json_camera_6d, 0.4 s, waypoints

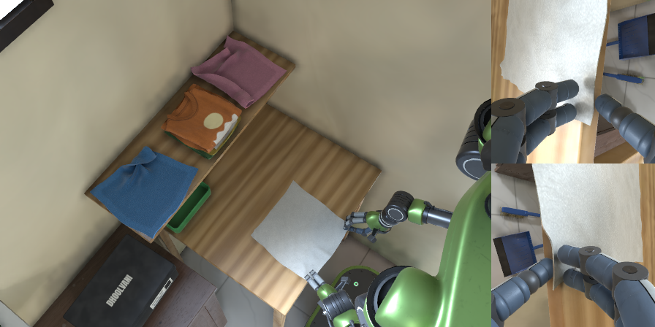R 353 212 1744, -75 14 64, -56 -66 -51, 3, tips 0 -23 144, 12 -4 144, -12 -2 144. L 221 380 1670, -38 -35 86, 55 66 51, 15, tips 0 28 146, 12 -4 146, -12 -3 146. Base. Camera 2493, -4 -44 -90
{"right": {"position": [0.353, 0.212, 1.744], "rotation": [-0.351, 0.740, -0.574, -0.557, -0.658, -0.507], "gripper": 0.003, "thumb": [0.000, -0.023, 0.144], "index": [0.012, -0.004, 0.144], "middle": [-0.012, -0.002, 0.144]}, "left": {"position": [0.221, 0.380, 1.670], "rotation": [0.742, -0.668, 0.062, 0.551, 0.659, 0.512], "gripper": 0.015, "thumb": [0.000, 0.028, 0.146], "index": [0.012, -0.004, 0.146], "middle": [-0.012, -0.003, 0.146]}, "base": [0.000, 0.000, 0.000]}

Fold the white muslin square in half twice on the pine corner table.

{"right": {"position": [0.353, 0.212, 1.744], "rotation": [-0.351, 0.740, -0.574, -0.557, -0.658, -0.507], "gripper": 0.004, "thumb": [0.000, -0.020, 0.145], "index": [0.012, 0.000, 0.147], "middle": [-0.012, 0.000, 0.147]}, "left": {"position": [0.221, 0.380, 1.670], "rotation": [0.742, -0.668, 0.062, 0.551, 0.659, 0.512], "gripper": 0.003, "thumb": [0.000, 0.019, 0.146], "index": [0.012, 0.000, 0.147], "middle": [-0.012, 0.000, 0.147]}, "base": [0.000, 0.000, 0.000]}
